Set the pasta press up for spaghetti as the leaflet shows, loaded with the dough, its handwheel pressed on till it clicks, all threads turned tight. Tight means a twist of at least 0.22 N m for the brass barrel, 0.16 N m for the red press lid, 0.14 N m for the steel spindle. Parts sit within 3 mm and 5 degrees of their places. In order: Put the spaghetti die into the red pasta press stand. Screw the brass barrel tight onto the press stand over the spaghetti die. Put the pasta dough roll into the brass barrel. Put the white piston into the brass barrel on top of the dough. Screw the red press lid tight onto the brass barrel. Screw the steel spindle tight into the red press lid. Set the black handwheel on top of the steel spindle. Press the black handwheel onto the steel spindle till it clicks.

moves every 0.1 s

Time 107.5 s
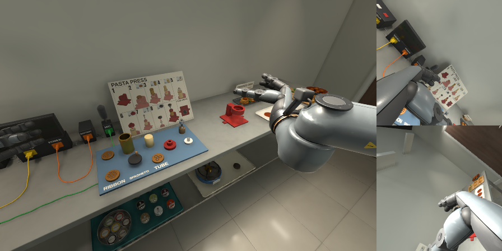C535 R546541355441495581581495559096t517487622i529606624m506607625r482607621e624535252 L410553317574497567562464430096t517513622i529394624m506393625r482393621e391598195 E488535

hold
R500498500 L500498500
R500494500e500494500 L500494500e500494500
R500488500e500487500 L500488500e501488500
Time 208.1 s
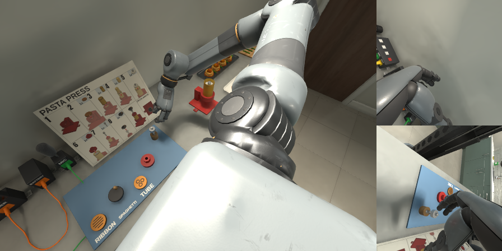C555 R468632358446582519512530405077t517500623i528593625m506593625r487540567e554535347 L373546232507497600593464493096t517513622i529394623m506393625r482393621e445591131 E444555

R479513455503490488500
R483514456501490486500
R486513460500490485500
R488512462499490484500
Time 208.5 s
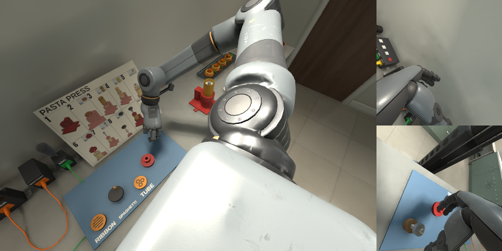C555 R460638339461591514532528410077t517500623i528593625m506593625r487540567e540541353 L373546232507497600593464493096t517513622i529394623m506393625r482393621e445591131 E444555

R490512465498491484500
R491513466497491484500
R492514468497491484500
R493515472496492485500
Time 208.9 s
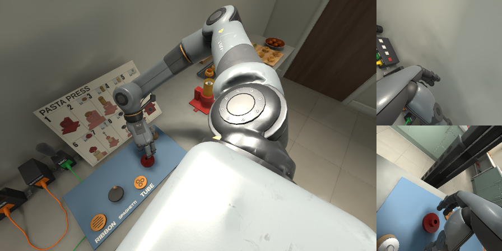C555 R457644323482598506550515415077t517500623i528593625m506593625r487540567e521548355 L373546232507497600593464493096t517513622i529394623m506393625r482393621e445591131 E444555

R495516476496493487500e459517495
R496516483497494489500
R497514491497495492500
R499509496
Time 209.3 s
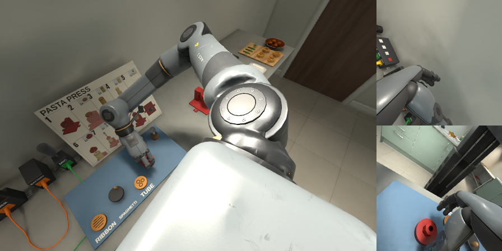C555 R456651316498600501559502419077t517500623i528593625m506593625r487540567e507556353 L373547232507497600593464493096t517513622i529394623m506393625r482393621e446591131 E444555

hold
R501500500500500500500
hold
R500501500t500504500i500497500m500498500
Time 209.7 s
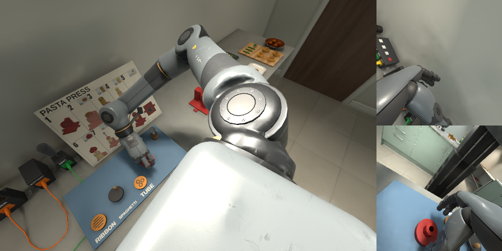C555 R456652315500600500560500420077t517500623i528593625m506593625r487540567e506557352 L373547232507497600593464493096t517513622i529394623m506393625r482393621e445591131 E444555

R500510500t500506500i500495500m500495500
R501519500t500506500
R501523500t500506500i500495500m500495500
R501521500t500505500i500495500m500495500
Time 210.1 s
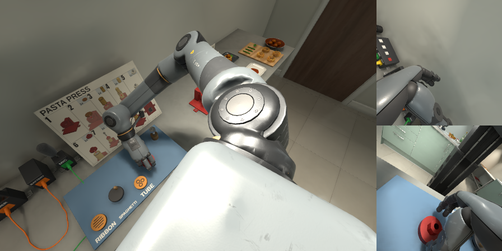C555 R456659315500600500560500420065t517507623i527588625m506588625r487540567e504561351 L373547232507497600593464493096t517513622i529394623m506393625r482393621e445591131 E444555

R501515500t500505500i500495500m500495500
R500509500t500505500i500495500m500495500
R500504500t500499500i500495500m500495500
Rt500499500i500499500m500495500
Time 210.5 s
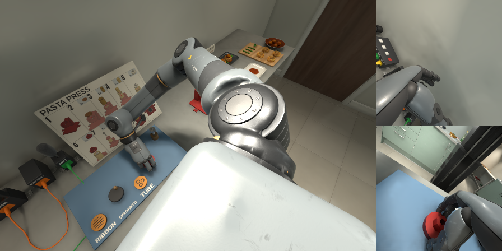C555 R456664315500600500560500420056t517510623i527582625m506582625r487540567e503564350 L373547232507497600593464493096t517513622i529394623m506393625r482393621e445591131 E444555

Rt500504500i500499500m500499499
Rt501511500i500498500m500499499r500500498
Rt501516499i500495500m500496499r500500497
Ri500494500r500500497
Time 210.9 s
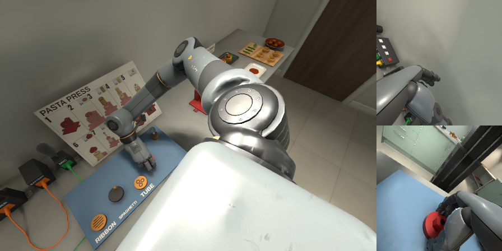C555 R456664315500600500560500420054t517512624i527583625m506582624r487540565e503564350 L373547232507497600593464493096t517513622i529394623m506393625r482393621e446591131 E444555

Rt501514499i499492499m500493499r500500497
Rr500500497
R500499500r500500497
R500491500r500500497
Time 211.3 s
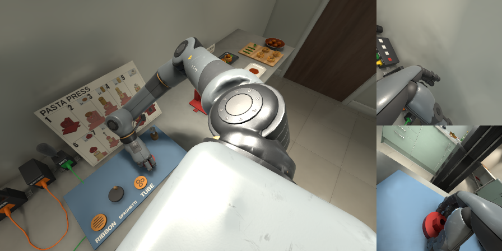C555 R456664315500600500560500420053t517512624i527582624m506581624r487540561e503563350 L373547232507497600593464493096t517513622i529394624m506393625r482393621e445591131 E444555

R502481502501498500500
R510473508501495500500r500501497
R519469515500493500500
R527469523499491500500
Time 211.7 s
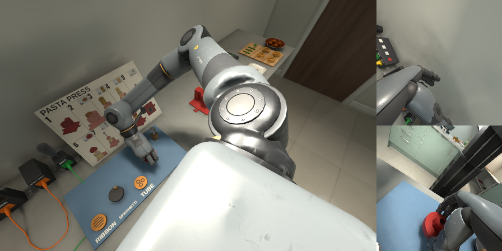C555 R461653319500600500565501424052t517513624i527582624m506581624r487541558e509556353 L373547232507497600593464493096t517513622i529394623m506393625r482393621e446591132 E444555

R532470529500490500500r500501499
R534473532500490499500
R535475533500491499500
R536476534500491499500
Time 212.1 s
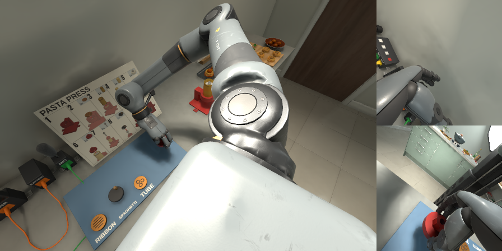C555 R473642331500600500574500433052t517513624i527582624m506581624r487542557e523545355 L373547232507497600593464493096t517513622i529394624m506393625r482393621e445591131 E444555

R536477536500491499500
R535479537500491499500
R534479537500491500500
R533480538500492500500
